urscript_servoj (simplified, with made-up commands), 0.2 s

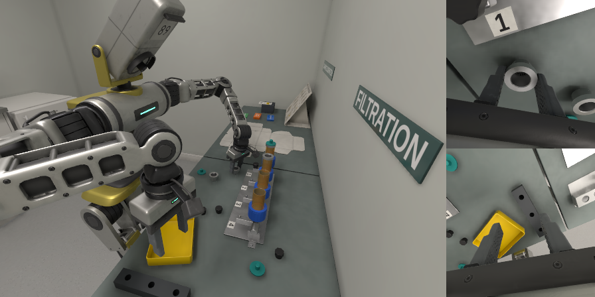R joints 112 72 -102 123 -80 94 65, 351 -290 243, 0 0 -100, -25 -97 0, 55. L joints 89 65 -122 114 -101 70 22, 326 315 28, -15 9 -98, -49 -87 0, 43. Torso joints 418. Base. Camera 534 -532 594, -27 84 -46, 95 31 1
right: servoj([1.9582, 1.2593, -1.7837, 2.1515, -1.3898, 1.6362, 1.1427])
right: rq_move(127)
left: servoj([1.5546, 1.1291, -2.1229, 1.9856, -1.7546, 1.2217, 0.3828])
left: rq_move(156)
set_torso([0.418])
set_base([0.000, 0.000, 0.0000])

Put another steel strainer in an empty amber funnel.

right: servoj([1.9584, 1.2603, -1.7836, 2.1524, -1.3898, 1.6363, 1.1427])
left: servoj([1.5798, 1.1471, -2.1103, 2.0088, -1.7393, 1.2538, 0.3797])
left: rq_move(172)
set_base([0.000, 0.000, 0.0001])
